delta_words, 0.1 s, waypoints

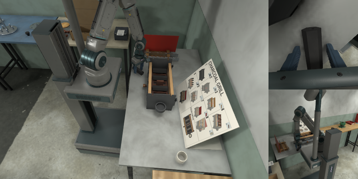R 26 837 878, -5 100 -5, -74 -7 -67, 54. Base. Camera 857, 0 77 64, 100 0 0

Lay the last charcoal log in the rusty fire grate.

R right 0 tipaway 1 close 25 B500500500
